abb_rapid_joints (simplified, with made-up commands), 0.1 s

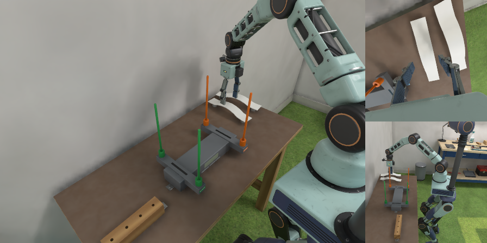R joints 18 51 -2 78 2 51 -24, 591 -186 101, -1 1 -100, 8 -100 -1, 78. Torso joints 324. Base. Camera -63 535 704, 65 -44 -62, -58 -81 -4
MoveAbsJ [17.5,51.3,-1.5,78.2,1.7,51.3,-24.3], v10, fine, tool0;
g_MoveTo 78.2;
Set_torso [323.8];
Set_base [0.0,0.0,0.0];

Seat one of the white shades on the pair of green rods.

MoveAbsJ [17.3,52.1,-1.9,78.0,1.6,50.4,-23.7], v60, fine, tool0;
Set_base [0.0,0.1,0.0];
